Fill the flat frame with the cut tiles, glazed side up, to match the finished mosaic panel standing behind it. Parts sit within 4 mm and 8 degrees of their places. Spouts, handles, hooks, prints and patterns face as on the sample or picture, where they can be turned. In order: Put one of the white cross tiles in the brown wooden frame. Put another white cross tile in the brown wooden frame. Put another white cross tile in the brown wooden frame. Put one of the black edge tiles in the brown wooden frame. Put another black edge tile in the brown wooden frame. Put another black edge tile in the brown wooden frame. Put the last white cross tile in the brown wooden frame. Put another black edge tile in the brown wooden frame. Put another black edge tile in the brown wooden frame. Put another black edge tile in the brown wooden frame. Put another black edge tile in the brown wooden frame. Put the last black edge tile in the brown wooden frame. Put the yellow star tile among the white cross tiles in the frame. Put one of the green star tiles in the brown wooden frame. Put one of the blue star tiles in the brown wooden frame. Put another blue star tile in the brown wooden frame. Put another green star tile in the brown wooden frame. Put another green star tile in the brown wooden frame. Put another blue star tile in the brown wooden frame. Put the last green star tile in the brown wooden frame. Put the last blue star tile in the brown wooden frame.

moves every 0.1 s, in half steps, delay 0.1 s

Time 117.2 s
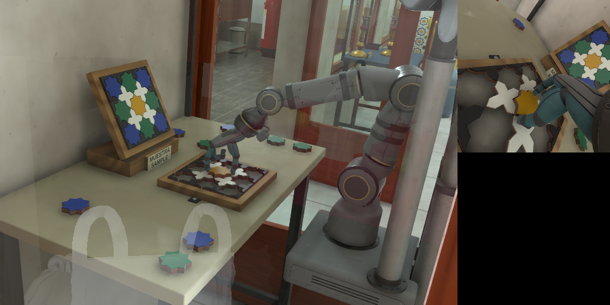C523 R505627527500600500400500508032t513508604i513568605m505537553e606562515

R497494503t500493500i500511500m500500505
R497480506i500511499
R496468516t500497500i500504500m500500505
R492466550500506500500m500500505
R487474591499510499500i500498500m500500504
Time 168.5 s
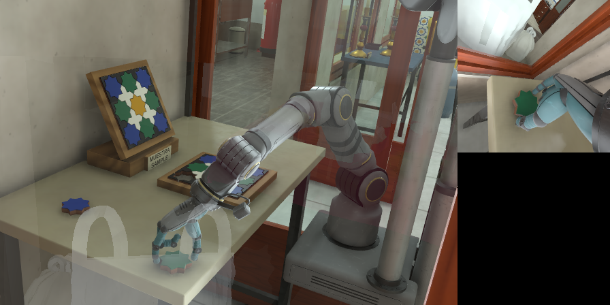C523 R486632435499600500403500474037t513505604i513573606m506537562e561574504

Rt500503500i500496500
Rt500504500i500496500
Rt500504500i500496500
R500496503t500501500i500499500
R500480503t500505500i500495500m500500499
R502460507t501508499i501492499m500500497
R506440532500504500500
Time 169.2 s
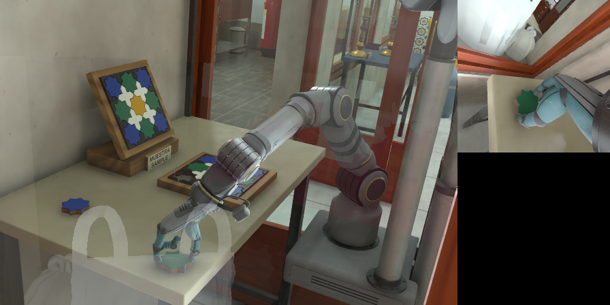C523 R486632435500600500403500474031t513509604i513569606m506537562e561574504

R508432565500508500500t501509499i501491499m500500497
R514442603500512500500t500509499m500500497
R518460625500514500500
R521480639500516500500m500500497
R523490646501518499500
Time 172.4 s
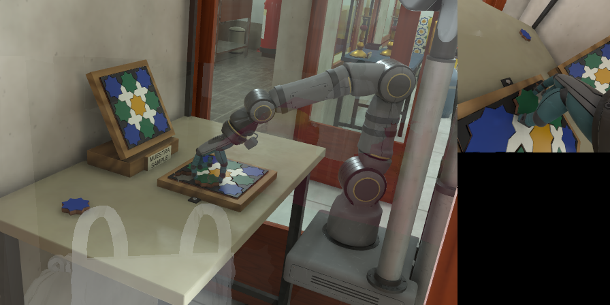C523 R497627513500600500400500508030t513510604i513568605m506538553e599561523

Rt500499500i500502500
Rt500498500i500503500
Rt500498500i500504500
R499498501t500492500i500510500m500499503
R499496501t500493500i500511500m500498506
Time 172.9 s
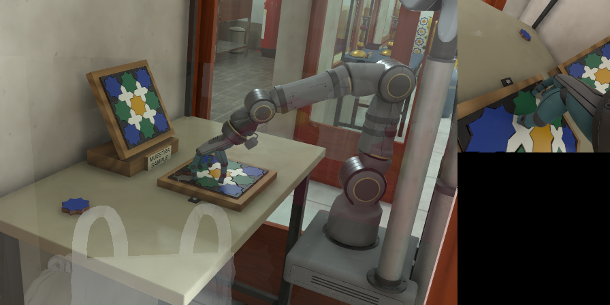C523 R497627513500600500400500508034t513507604i513570605m506538553e599561523

R499486501t500495500i500510499m500498506
R499476501i500502500m500500506
R493462505i500498500
R486454509m500501503
R479460514
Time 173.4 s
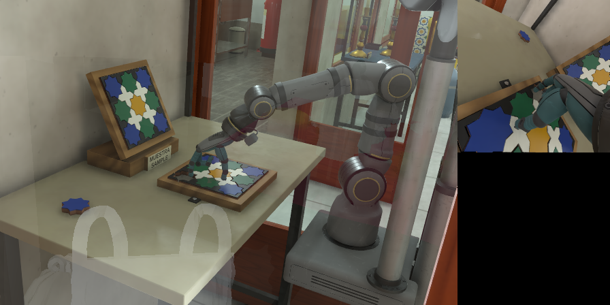C523 R497624513500600500400500508045t513501604i513580605m506537561e600561524

R476476514
R478490512
hold
R492498506
hold
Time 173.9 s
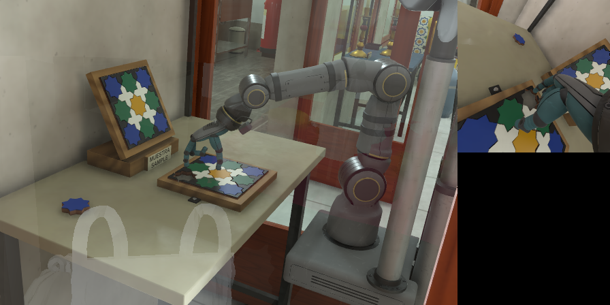C523 R493619515500600500400500508044t513501604i513578605m506537562e597561524

hold
hold
B500501500
B500509500
B500524500
B500541501
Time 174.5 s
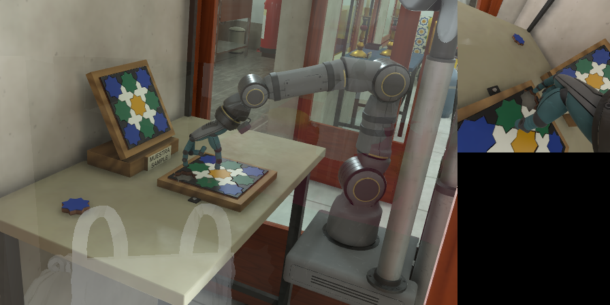C523 R493619515500600500400500508044t513501604i513578605m506537562e596561523

B501552501
B501554501
B501548500
B500534500
B500516500
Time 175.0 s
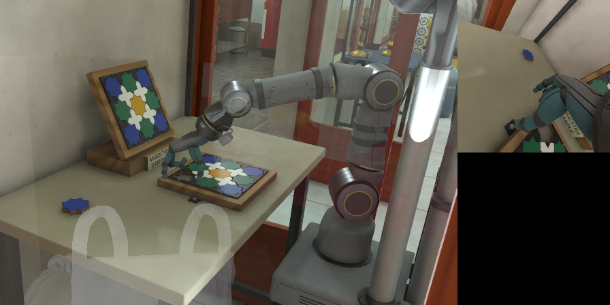C523 R482619494500600500400500508044t513501604i513578605m506537562e586561503

hold
hold
hold
hold
hold
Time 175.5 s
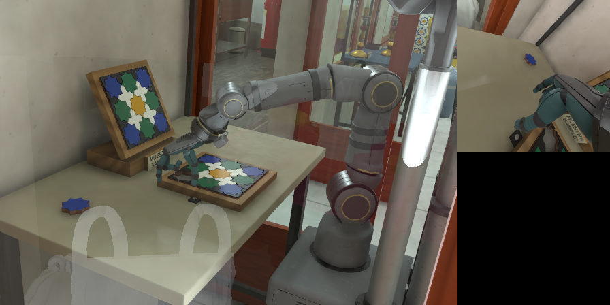C523 R480619491500600500400500508044t513501604i513578605m506537562e584561499

hold
R480500498500496500500
R454500493500492500500
R416500485500484500500
R385500481500478500500
R362500476500472500500
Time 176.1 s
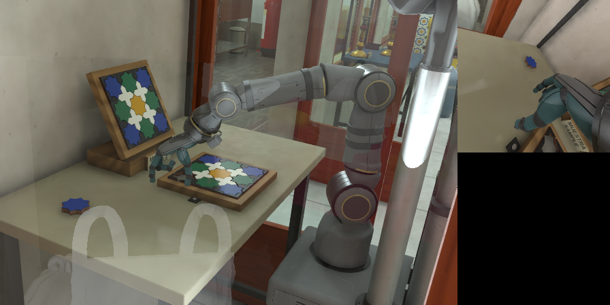C523 R475619489500600500400500505044t513501604i513578605m506537562e578561499

R350500474499470501500
R345502471499468501500
R345506471499468501500
R349518472500470503500
R360534475500472503500
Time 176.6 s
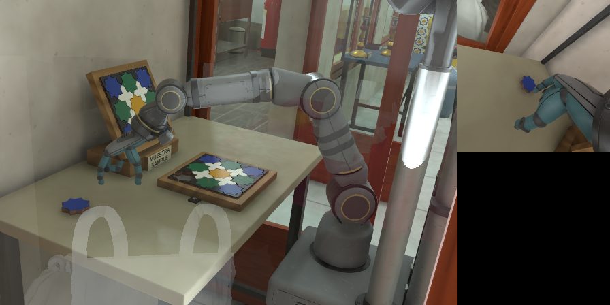C523 R447619484501600500401501485044t513501604i513578605m506537562e550569500

R397546482500480503500
R437550488
R470540497
R489526500499498501500
hold
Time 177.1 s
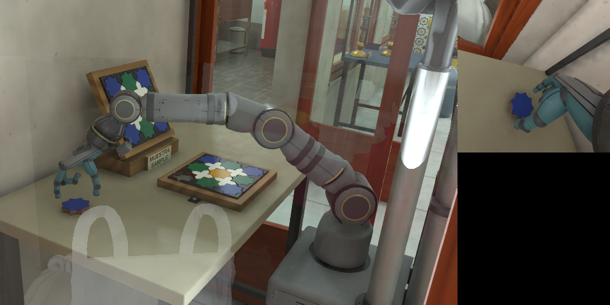C523 R428627480501600500404501472044t513501604i513578605m506537562e530587499

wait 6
R501498501
hold
hold
R501508501t500505500i500494500
R503518500
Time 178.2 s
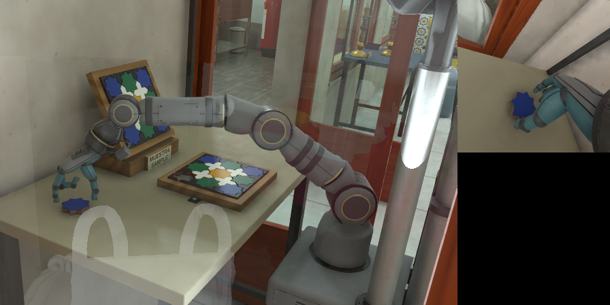C523 R427628480500600500404500472044t513501604i513578605m506537562e529587499

R503522500t500505500
R500518500500500503500t500504500i500495500
R500510500t500504500i500495500
Rt500504500i500495500
R501500501t500504500i500495500
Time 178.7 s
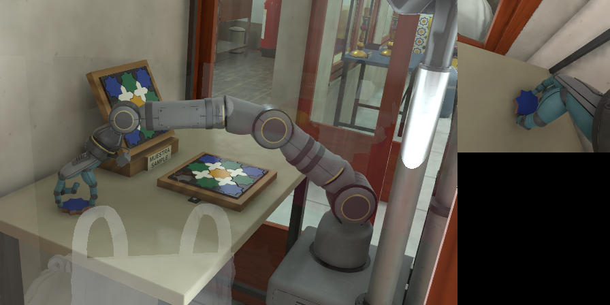C523 R427632480500600500404500472034t513507604i513570605m506537562e530586499

Rt500504500i499500500
Rt500503500i500496500
R501496501t501507500i501492500m500500498
R501480501i501491499m500500497
R506460505t501509499i501491499
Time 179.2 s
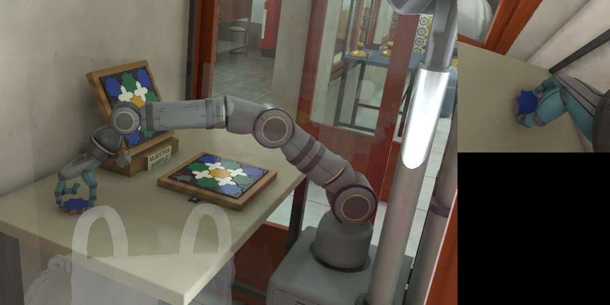C523 R427632480499600500404499472030t513509604i513568605m506537562e530586499

R526440522500504500500i500491499m500500497
R553430540500508500500t500510499
R585442562500514500500m500500497
R605460575499520499500
R618480584499522499500
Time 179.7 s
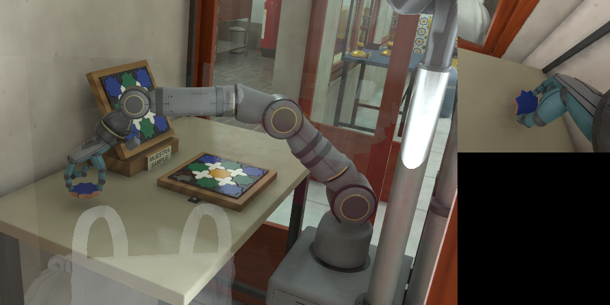C523 R433622484499600500403499475030t513510604i512567605m506537557e537579501

R622492588500524497500i501491499m500500498
R624498590501522499500
R623500591501522499500
R623500591500522500500m500500498
R623500591499522499500
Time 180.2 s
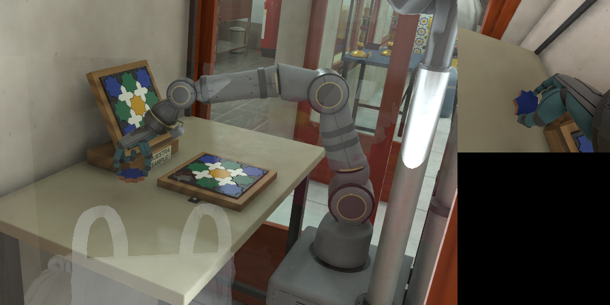C523 R456620501499600500401499490030t513510604i512567605m506537555e560564503

R621504587499522499500
R612508582500522497500
R588516564500516497500
R558522546501512499500
R532522527
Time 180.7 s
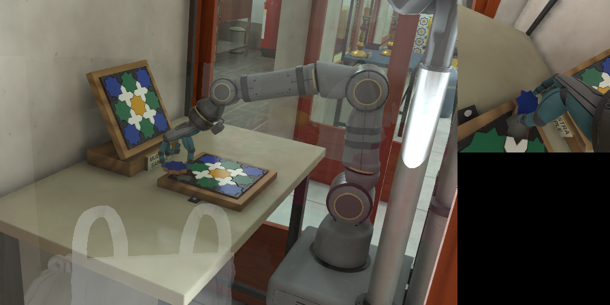C523 R479621517499600500400499504030t513510604i512567605m506537553e580561500

R516516515
hold
hold
Rt499509499m500501499
hold
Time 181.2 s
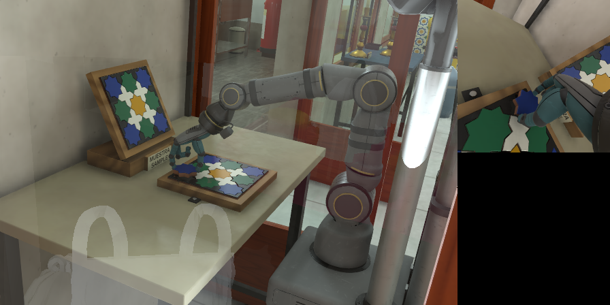C523 R483624520499600500400499507030t513510604i512567605m506537553e583561499

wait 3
R499500501
hold
hold
R497504500499502499500
R497510500499504499500
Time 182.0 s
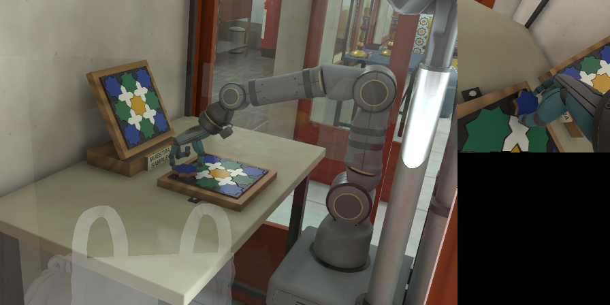C523 R483624520499600501400499507030t512510604i512567605m506538552e583561499

R497514500
R499514499
R500512500
R500508500
hold
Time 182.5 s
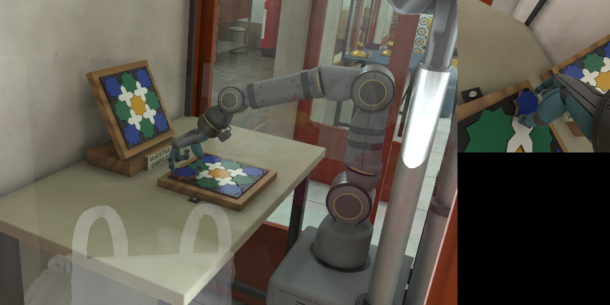C523 R483626520500600500400500509030t512510604i512567605m506538552e582561499

hold
Rt501507500i501493500
Rt500502500i500498500
Rt500499500i500501500
Rt500499500
Rt500498500i500502500
R499500501t500498500i500503500
R499498501t500495500i500508500m500499502
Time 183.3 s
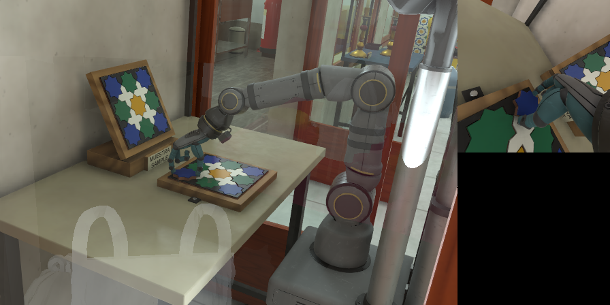C523 R483627520500600500400500508033t512507604i512567605m506538552e582561499

R499494501t501490500i500515500m500499505
R499482501t501492500i501516499m500498506
R500464500i500507500m500499506
R498434496500502500500i501500500m500500505
R497408486500504500500i500497500m500500504
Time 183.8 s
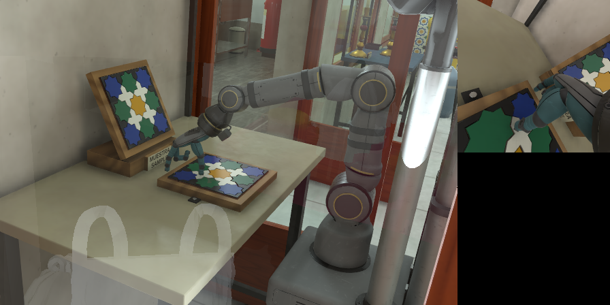C523 R483625520500600500400500509049t512498604i513584605m506536558e582561499

R493394463500510500500
R490396440500516500500
R492420408500524500500
R495446387500530500500
R503472375500534500500
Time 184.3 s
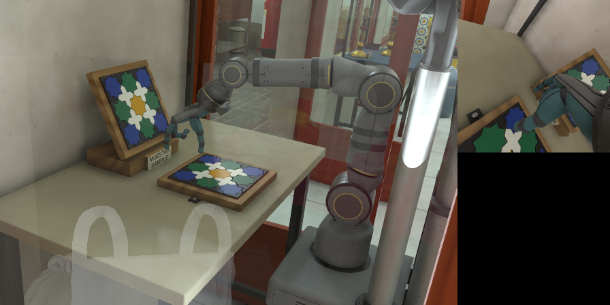C523 R482607512500600500401500516048t513498604i513581605m506536562e585561497

R512486378499534501500
R516496400499528501500
R514498429499520501500
R510500457499512499500
R506500476
